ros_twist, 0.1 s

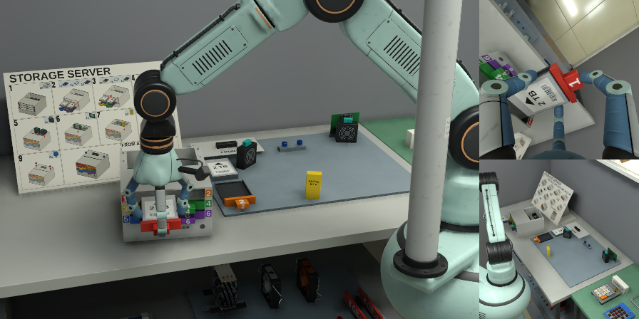R 350 447 133, 2 -3 -100, 2 100 -3, 75, tips 0 -47 146, 37 22 146, -40 23 146. Base. Camera -543 1053 763, 67 -61 -43, -66 -75 2

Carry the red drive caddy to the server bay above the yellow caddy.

twist: {linear: {x: 0.058, y: -0.004, z: -0.016}, angular: {x: 0.00, y: 0.00, z: 0.00}}
gripper: {position: 0.060}
thumb: {thumb_x: 0.000, thumb_y: 0.000, thumb_z: 0.000}
index: {index_x: 0.000, index_y: 0.000, index_z: 0.000}
middle: {middle_x: 0.000, middle_y: 0.000, middle_z: 0.000}
cmd_vel: {linear: {x: 0.000, y: 0.000}, angular: {z: 0.00}}
